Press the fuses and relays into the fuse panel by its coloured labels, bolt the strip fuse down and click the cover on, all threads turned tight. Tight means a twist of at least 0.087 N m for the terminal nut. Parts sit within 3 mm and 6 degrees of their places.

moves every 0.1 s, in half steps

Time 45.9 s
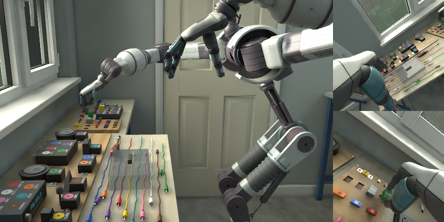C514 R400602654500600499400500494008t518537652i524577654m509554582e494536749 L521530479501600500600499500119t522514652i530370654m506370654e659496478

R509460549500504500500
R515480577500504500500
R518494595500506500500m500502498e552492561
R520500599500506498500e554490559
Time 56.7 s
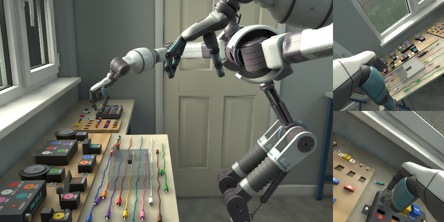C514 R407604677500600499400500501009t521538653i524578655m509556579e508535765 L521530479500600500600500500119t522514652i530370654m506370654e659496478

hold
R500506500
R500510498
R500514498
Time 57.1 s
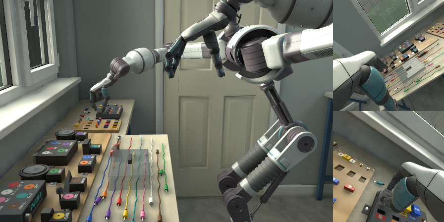C514 R407604677499600499400499501009t521538653i524578655m509556578e508535765 L521530479500600500600500500119t522514652i530370654m506370654e659496478

R500518500
R500522500
R500524500
R500528500
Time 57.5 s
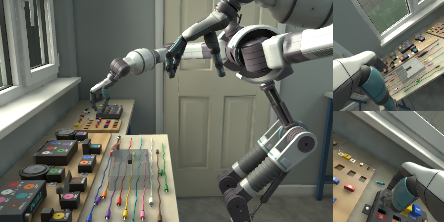C514 R407605677499600499400499501009t521538652i524578655m509556578e508536765 L522530479500600500600500500119t522514652i530370654m506370654e659496478

R500530500t507547477
R500534500
R500532500
hold
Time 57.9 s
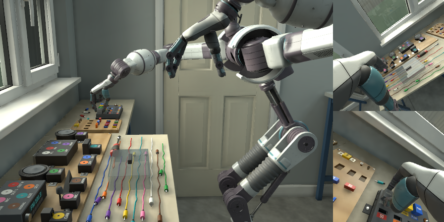C514 R407606677498600499400498501009t520538652i523578655m509556578e508537765 L522530479500600500600500500119t522514652i530370654m506370654e659496478

R498530500
R498516500e498498498
R498504500e496490498
R498500500
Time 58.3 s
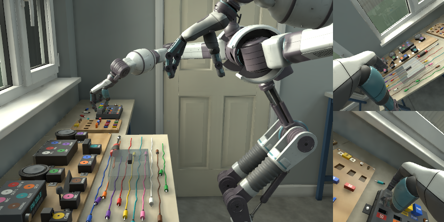C514 R407606677499600499400499501009t520538653i523578654m509556578e508536765 L521530480501600500600499500119t522514652i530370654m506370654e659496478

hold
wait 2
Rt505537485i507463483
R500498500t501513496i502487496
R500496500t500499500i500501500
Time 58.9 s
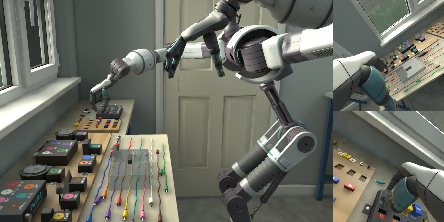C514 R407606677499600499400499501009t520537653i524579655m509556578e508535765 L521530479500600500600500500119t522514652i530370654m506370654e659496478

R500492498
R500476500
R502460498t500500499i500500499
R509448487t500498500i499502500
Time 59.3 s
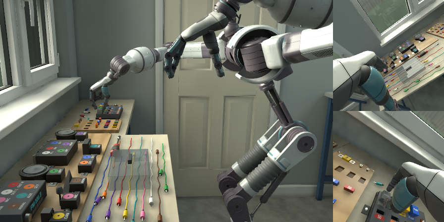C514 R407601677500600499400500501011t520536653i523580654m509556578e508534765 L521530480500600500600500500119t522514652i530370654m506370654e659496478

R518448471t501493500i499507500m500499505
R536464444m500498509e483480485
R547484423m500498509
R542494428m500500508
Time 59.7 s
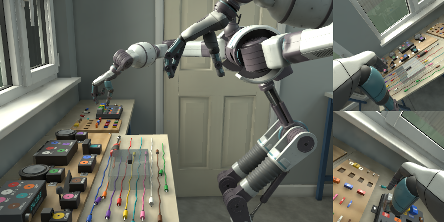C514 R414593666499600499400499501020t521529653i522586655m509553586e505530763 L521530480500600500600500500119t522514652i530370654m506370654e659496478

R531500452m500501506
R515500477t501500501
Rm500500503
hold
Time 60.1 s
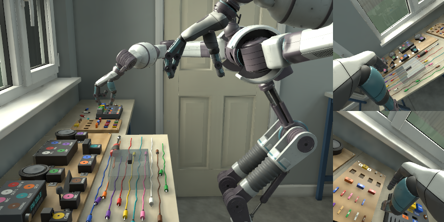C514 R418593659499600499400499501021t521529653i522587655m509554592e503531760 L521530479500600500600500500119t522514652i530370654m506370654e659496478

Rm500500501
hold
Rt499496501i499506502
Rt499483502i498520502
Rt500468501i499533500
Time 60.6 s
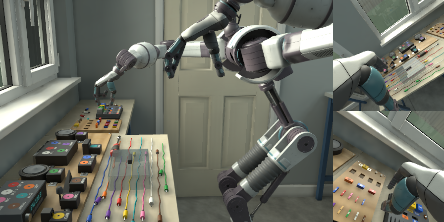C514 R418593659500600499400500501029t521524655i522594656m509554593e503531760 L521530479500600500600500500119t522514652i530370654m506370654e659496478

Rt501463498i500535497
Rt501473496i501524496
hold
hold
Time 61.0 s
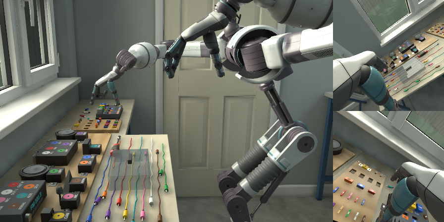C514 R418593659500600499400500501083t522488652i522629653m509554593e503531760 L521530479500600500600500500119t522514652i530370654m506370654e659496478

hold
R514508495502500500500t500506501i500498500
R531516488506502502500t500510501i500495501
R549524479510502505500t500512501i500492502e494504494
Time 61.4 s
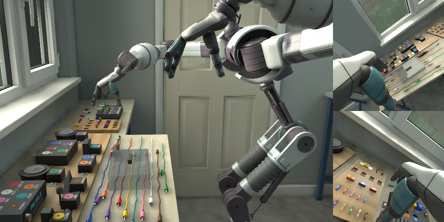C514 R421595658499600501400499502078t522492653i522627653m509554593e502532760 L521530480500600500600500500119t522514652i530370654m506370654e659496478

R560532476512500507500t500511500i500491501e493504492
R558540476510500505500t500511500i500489501
R549548479508502502500t500511500i500489500
R527544488t500510499i500490500
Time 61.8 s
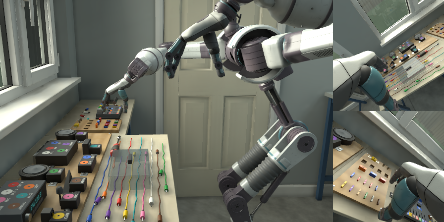C514 R433603654495600508400495502058t522506653i522614655m509554593e501535758 L521530479500600500600500500119t522514652i530370654m506370654e659496478

R508536497502500500500t500511493i499490500
R500518502t502512485i500489494
Rt502511481i501489488
R500498500i503490483
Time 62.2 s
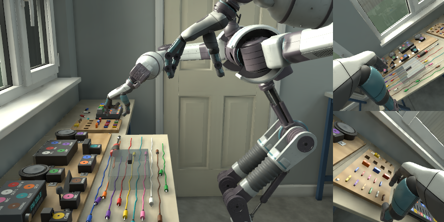C514 R434608654495599509400495502035t524521640i522599649m509554593e501538757 L521530480500600500600500500119t522514652i530370654m506370654e659496478

Rt501506493i503491486
Rt500506499i502491492
Rt500509500i501490497
Rt500506500i501494499
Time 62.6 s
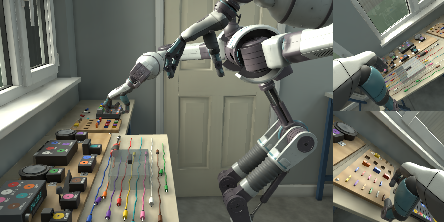C514 R434608653495599509400495502021t524529634i525587635m509554593e501538757 L521530479500600500600500500119t522514652i530370654m506370654e659496478

Rt500505500i501495500
Rt501498499i501495499m500500499
Rt501508496i502486495m500500497
Rt500498500i500499500m500500501
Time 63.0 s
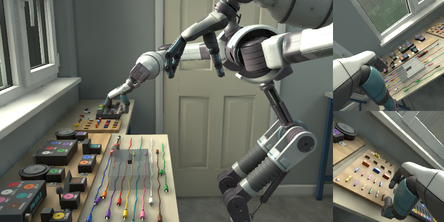C514 R434608653495599509400495502013t525533632i526579634m509554592e501538757 L521530479500600500600500500119t522514652i530370654m506370654e659496478

Rt499501501m500500501
Rt499498502
Ri499503501
hold
hold
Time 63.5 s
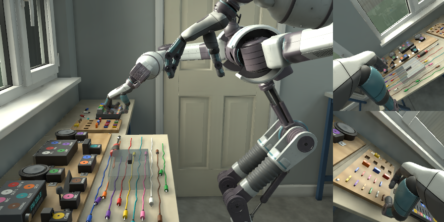C514 R434608653495599509400495502013t524534633i526582635m509554593e501538757 L521530479500600500600500500119t522514652i530370654m506370654e659496478

R500516500t500503500i500498500
R500532500t501506498i501494498m500500499e498510496
R500540500t500501500i500499500m500501500
R498534500t500502499i500497499
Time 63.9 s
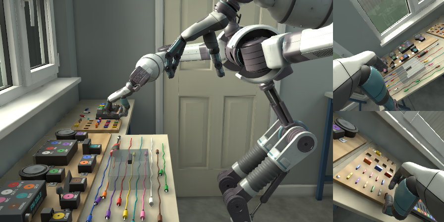C514 R434613654495599509400495502008t524538632i526578634m509554592e500540757 L521530479500600500600500500119t522514652i530370654m506370654e659496478

R500522500t501510496i502490496m500500497
Rt500500501i500500501m500500501
Rt501504499i501495499m500499499
Rt500496502i499507503m500500502
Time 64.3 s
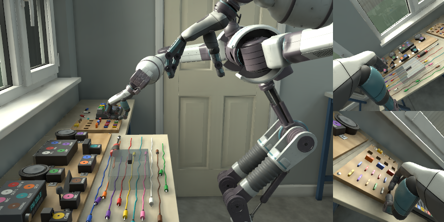C514 R434615653495599509400495502004t525540632i527575633m509554592e500541756 L521530479500600500600500500119t522514652i530370654m506370654e659496478

Ri499506502
Rt499498501i499500502
R500500502i500496501
hold
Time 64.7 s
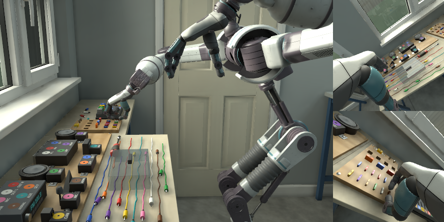C514 R434616654495599509400495502007t524538633i526576636m509554593e501541757 L521530479500600500600500500119t522514652i530370654m506370654e659496478

R500498502i501495500
R500500502i501495500
R500500502i500495500
R500500502t500501500i500499499
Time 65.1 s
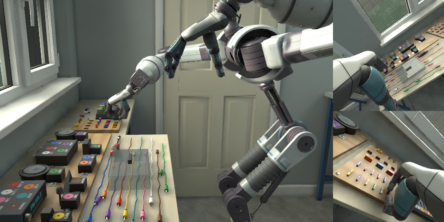C514 R433615654495599509400495502004t524538633i527572636m509554593e501541757 L521530479500600500600500500119t522514652i530370654m506370654e659496478

R502502504t501505498i501496497m500500498
R502500504t501509496i502493495m500499496
R500494502t501510496i502491495
R500486500t501511496i502490495m500500496
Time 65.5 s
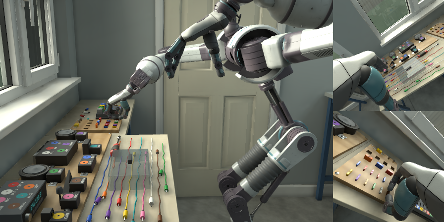C514 R434615654495599509400495502003t524539633i528572635m509554589e501541757 L521530479500600500600500500119t522514652i530370654m506370654e659496478

R500480500i501490495m500500496
R500470504m500500496e500478504
R497452514m500500496
R492448536t501508497i502492497m500500496
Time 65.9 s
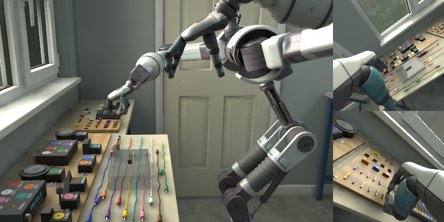C514 R433608656495599509400494502003t524539633i527572636m509554585e502537759 L521530479501600500600499500119t522514652i530370654m506370654e659496478

R486462571t500505498i501495498m500500496
R482482599m500500496e561482558
R477494611m500501497e568480562
R477498613i501495497e569486556
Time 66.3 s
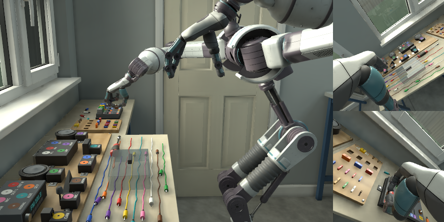C514 R429603674495599509400495502003t524539634i527572636m509554580e513533770 L521530480500600500600500500119t522514652i530370654m506370654e659496478

R479500609t501507497i501494497m500502499e567494550
R482506589t501508497i501493496e552492537
R488518557t501509496i501492496e531502520
R494520528t501510496i502491495
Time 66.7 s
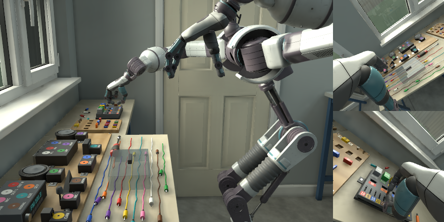C514 R426604693495600508400495502004t524539634i527572636m509556579e525532779 L521530480500600500600500500119t522514652i530370654m506370654e659496478

R497510510502500500500t501509496i502492496
Rt501506497i501495497m500500499
Rt501505498
R500500498
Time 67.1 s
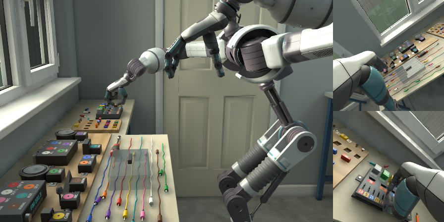C514 R425606694495599509400495502004t524539634i527572636m509556578e525532779 L521530479500600500600500500119t522514652i530370654m506370654e659496478

Ri501495498
hold
hold
hold
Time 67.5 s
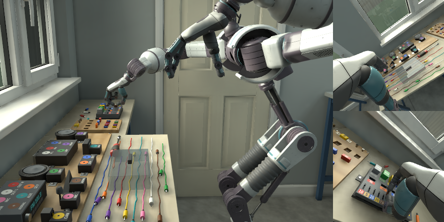C514 R425606694495599509400495502004t524539634i527572636m509556578e525532779 L521530480500600500600500500119t522514652i530370654m506370654e659496478

R500510500490500499500
R500520502482500499500
R500520502t500506497m500500501
R500514502i501494497
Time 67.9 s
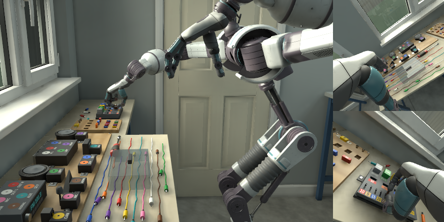C514 R425609694496600502400496503004t524539634i527572636m509556578e527534780 L521530480500600500600500500119t522514652i530370654m506370654e659496478

R500508498
hold
Rt501507497
Rt501508496i501492496
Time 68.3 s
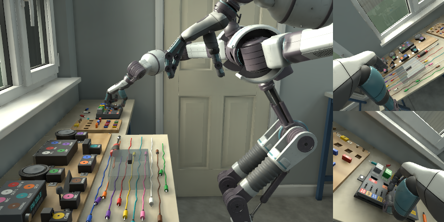C514 R425610694495600501400495503004t524539633i527572636m509556579e527534780 L521530479500600500600500500119t522514652i530370654m506370654e659496478

Rt501511496i501490495
R500506500t502514493i503487492
R500510502t502515493
R500514502t502516493i503485492
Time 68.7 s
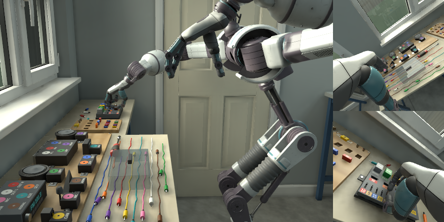C514 R425610694495600501400495503004t524539633i529572636m509556579e527535780 L521530479500600500600500500119t522514652i530370654m506370654e659496478

R500516502
R500520502
R500522504
R500524504
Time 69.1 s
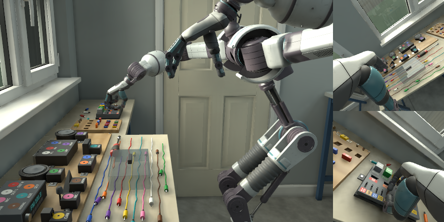C514 R425611694495600501400495503004t524539633i528572636m509556579e528535780 L521530479500600500600500500119t522514652i530370654m506370654e659496478

R500522502
hold
hold
R500510500
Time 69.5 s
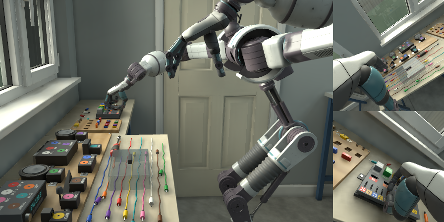C514 R425612694495600501400495503004t523539633i528572636m509556579e528536780 L521530479500600500600500500119t522514652i530370654m506370654e659496478

R500498498e498492500
R498498498
hold
R500498498
